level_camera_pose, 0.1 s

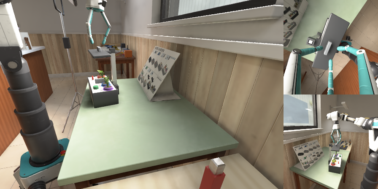R -245 50 787, -9 99 -5, -95 -10 -29, 57, tips 0 -38 199, 29 17 199, -29 17 199. Base. Camera 362, 0 41 91, 100 -1 0
R439512447491599495405490471057t500500500i500500500m500500500 B500500500

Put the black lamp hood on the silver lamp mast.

R430504445495600497404495471061t500501500i502502500m497502500
